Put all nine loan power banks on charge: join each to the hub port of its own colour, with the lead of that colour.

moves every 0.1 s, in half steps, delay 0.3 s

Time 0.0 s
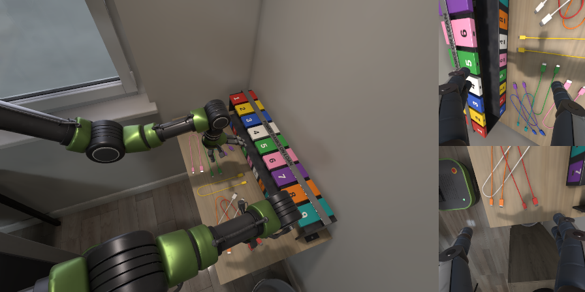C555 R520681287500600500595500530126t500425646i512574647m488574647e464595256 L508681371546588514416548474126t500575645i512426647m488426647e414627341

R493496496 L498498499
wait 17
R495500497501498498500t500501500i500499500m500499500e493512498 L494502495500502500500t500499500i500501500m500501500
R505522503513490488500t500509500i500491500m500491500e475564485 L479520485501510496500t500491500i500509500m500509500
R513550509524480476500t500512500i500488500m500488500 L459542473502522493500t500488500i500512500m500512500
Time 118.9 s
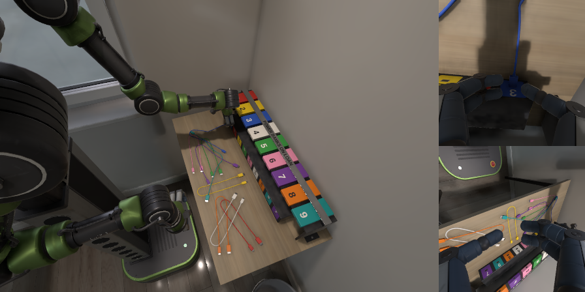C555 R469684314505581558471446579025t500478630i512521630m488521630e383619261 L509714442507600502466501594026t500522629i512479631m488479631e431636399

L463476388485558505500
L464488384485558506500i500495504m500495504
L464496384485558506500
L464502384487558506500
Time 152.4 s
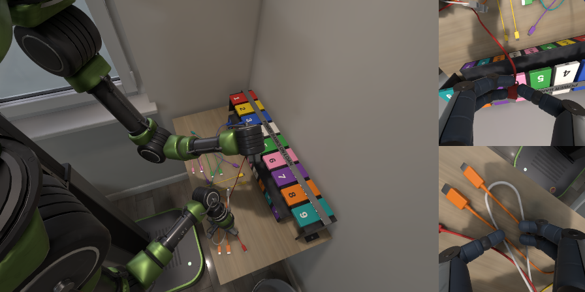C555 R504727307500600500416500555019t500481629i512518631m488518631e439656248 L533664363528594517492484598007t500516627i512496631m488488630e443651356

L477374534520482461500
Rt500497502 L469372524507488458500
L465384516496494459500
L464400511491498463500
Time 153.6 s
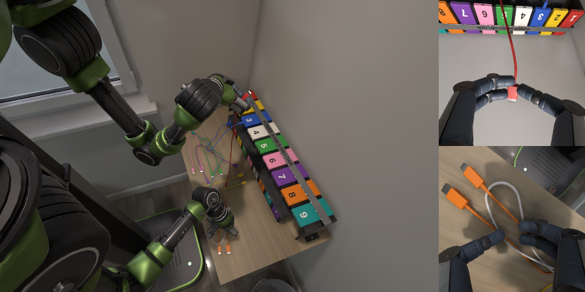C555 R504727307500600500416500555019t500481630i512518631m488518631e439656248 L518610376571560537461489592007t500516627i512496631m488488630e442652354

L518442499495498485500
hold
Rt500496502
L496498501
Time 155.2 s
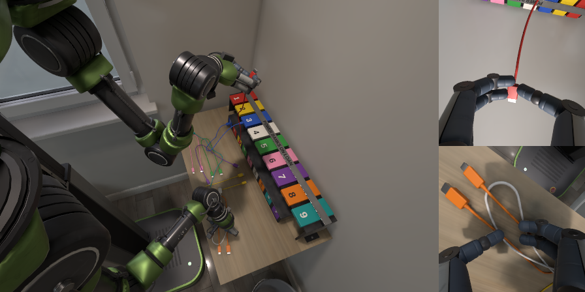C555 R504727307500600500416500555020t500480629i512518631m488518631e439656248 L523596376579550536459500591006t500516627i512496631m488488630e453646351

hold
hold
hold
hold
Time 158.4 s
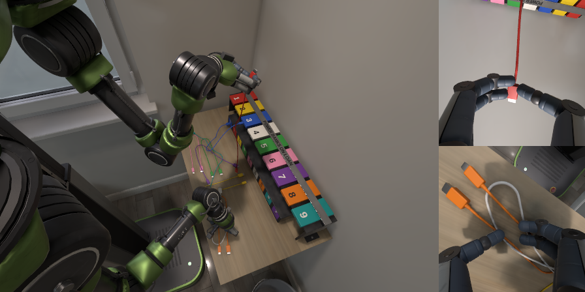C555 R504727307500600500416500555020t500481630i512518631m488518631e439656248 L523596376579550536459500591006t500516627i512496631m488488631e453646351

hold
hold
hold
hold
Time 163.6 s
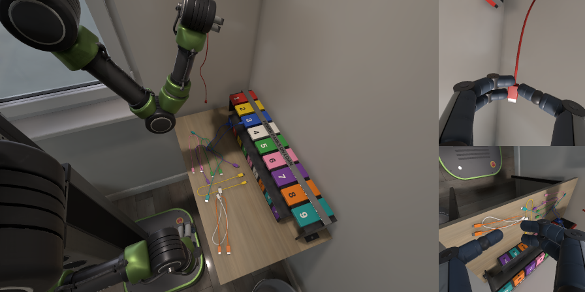C555 R479685288505581558471445579025t500479630i512521631m488521631e392619237 L488588441536553577410496544008t500516628i512496631m488488631e445635377

L445540539495482512500
L462530528497488509500
hold
L494504502
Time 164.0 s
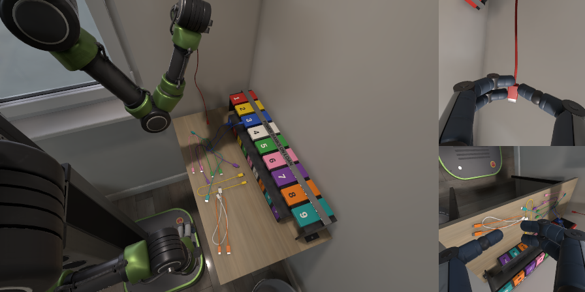C555 R478685288505581558471445579025t500479630i512521631m488521631e392619237 L477594449524557579406492534008t500516628i512496631m488488631e440636379

hold
hold
hold
hold
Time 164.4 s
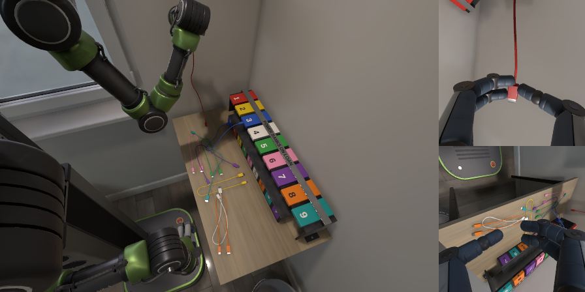C555 R478685288505581558471446579025t500479630i512521631m488521631e392619237 L475596451520558579406490531008t500516628i512496631m488488631e438637379

hold
hold
hold
hold
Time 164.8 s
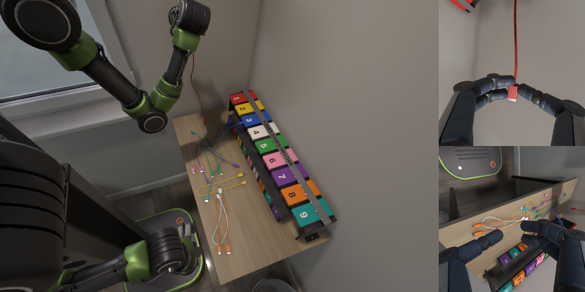C555 R478685288505581558471445579025t500479630i512521631m488521631e392619237 L475596451520558579406490531008t500516628i512496631m488488631e438637379

hold
hold
L492534521493492512500
L487572539486486525500
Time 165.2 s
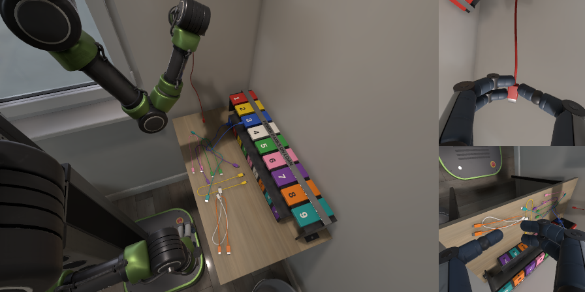C555 R478685288505581558471445579025t500479630i512521631m488521631e392619237 L475596451520558579406490531008t500516628i512496631m488488631e438637379

L488608545479486535500
L494624531476490538500
L499632511476496538500
L500632492478502538500
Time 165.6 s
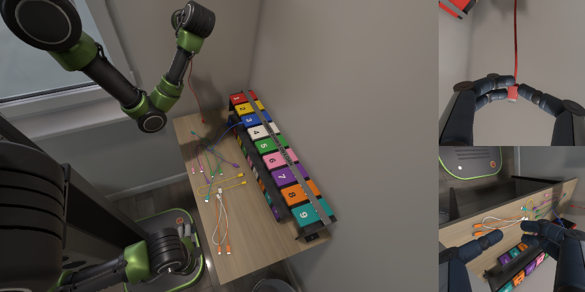C555 R478685288505581558471445579025t500479630i512521631m488521631e392619237 L473607456508565576405481527008t500516628i512496631m488488631e436637379

L496632474477506536500
L494628460476510530500
L494624450473514521500
L492620444467516510500
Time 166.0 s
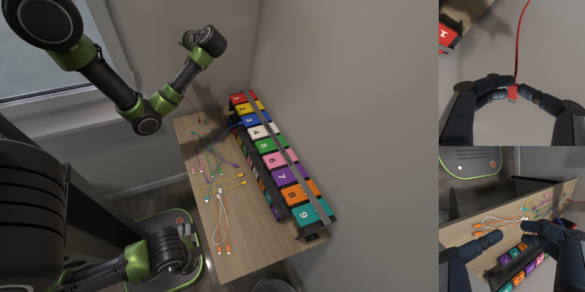C555 R479685289505581558471446579025t500479630i512521631m488521631e392619237 L473631456491575566412463530008t500516628i512496631m488488631e430639376

L495618441458516500500
L499618440452516491500
L508618441447512489500
L519618444445510489500
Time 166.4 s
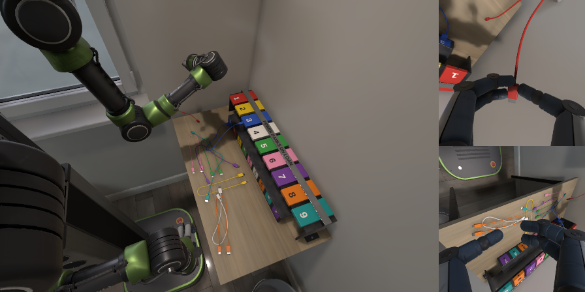C555 R478685288505581558471445579025t500479630i512521631m488521631e392619237 L472653447489585551419463545008t500516628i512496631m488488631e422641371

L531616449444508494500
L543614454447510497500
L552614458458520498500
L560612462472530496500
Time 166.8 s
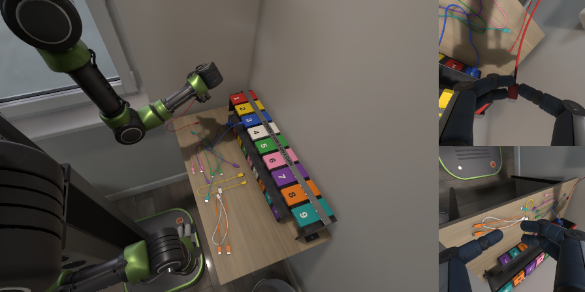C555 R478685288505581558471445579025t500479630i512521631m488521631e392619237 L475674436497598521421484559008t500516628i512496631m488488631e419642370

L565612464484540496500
L572606468493544496500
L581602476497546497500
L585598483499544496500
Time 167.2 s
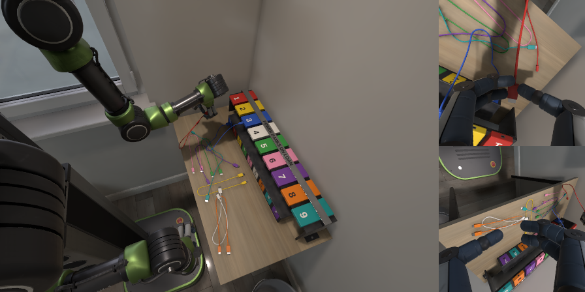C555 R479685289505581558471446579025t500479630i512521631m488521631e392619237 L485695429499600501431499573008t500516628i512496631m488488631e424641372

L583588490499540496500
L574576495499534496500
L560558497499528496500
L543542498499522496500
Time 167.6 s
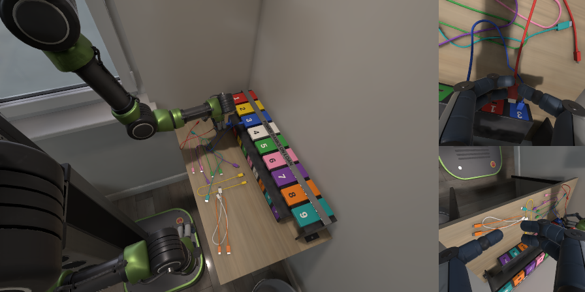C555 R478685288505581558471446579025t500479630i512521631m488521631e392619237 L500713425500600499453501588008t500516628i512496631m488488631e432639374

L524524497499514496500
L510510499
hold
hold
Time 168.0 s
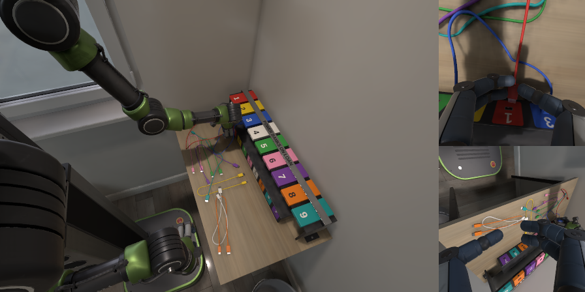C555 R479685288505581558471446579025t500479630i512521631m488521631e392619237 L509722425501600497466503594008t500516628i512496631m488488631e440637377

hold
hold
hold
hold
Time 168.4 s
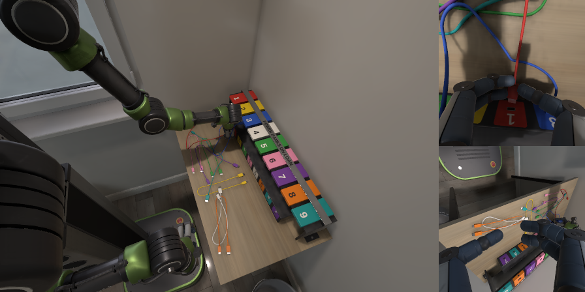C555 R478685288505581558471445579025t500479630i512521631m488521631e392619237 L509722425502600497467503594008t500516628i512496631m488488631e440637377

hold
hold
hold
hold
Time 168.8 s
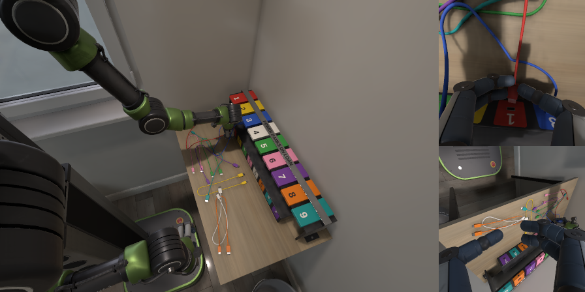C555 R479685288505581558471445579025t500479630i512521631m488521631e392619237 L509722425502600497467503594008t500516628i512496631m488488631e440637377

hold
hold
hold
hold
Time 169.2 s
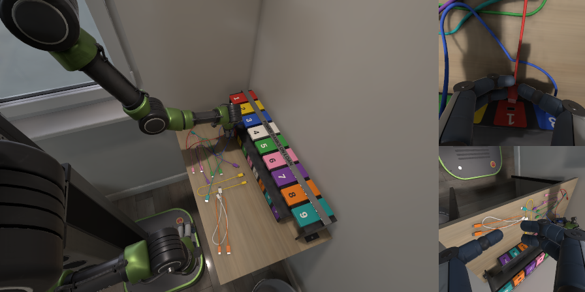C555 R479685288505581558471445579025t500479630i512521631m488521631e392619237 L509722425502600497467503594008t500516628i512496631m488488631e440637377

hold
hold
hold
hold
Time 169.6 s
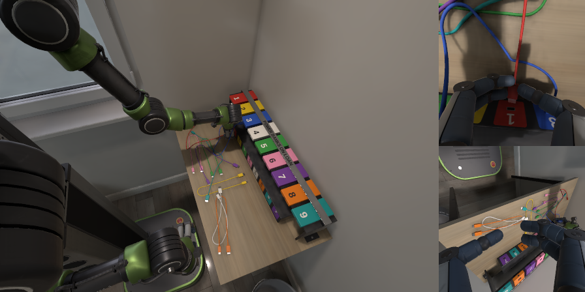C555 R479685288505581558471445579025t500479630i512521631m488521631e392619237 L509722425502600497467503594008t500516628i512496631m488488631e440637377

hold
hold
hold
hold
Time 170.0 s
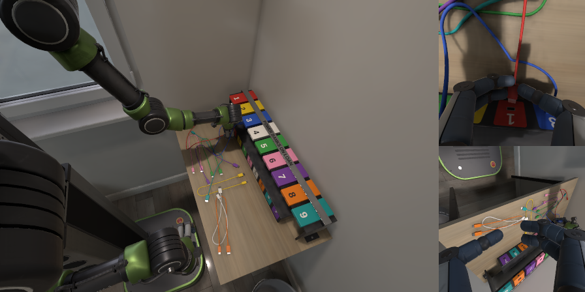C555 R479685288505581558471445579025t500479630i512521631m488521631e392619237 L509722425502600497467503594008t500516628i512496631m488488631e440637377

hold
hold
hold
hold
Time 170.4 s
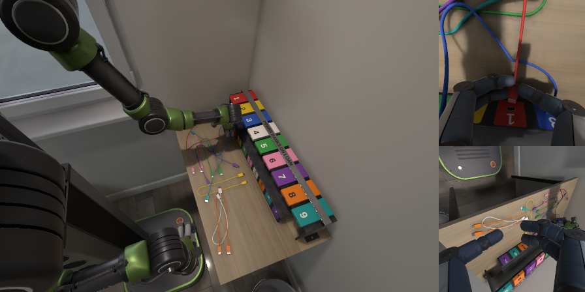C555 R479685288505581558471445579025t500479630i512521631m488521631e392619237 L509722425502600497467503594008t500516628i512496631m488488631e440637377

hold
hold
hold
hold
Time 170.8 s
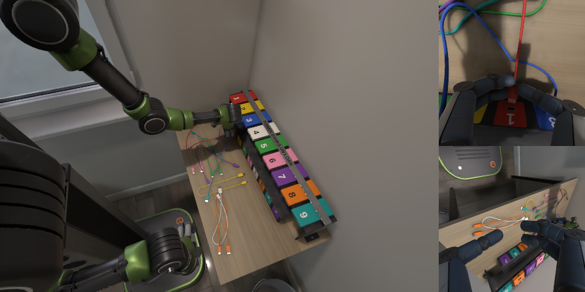C555 R479685288505581558471445579025t500479630i512521631m488521631e392619237 L509722425502600497467503594008t500516628i512496631m488488631e440637377

hold
hold
hold
hold
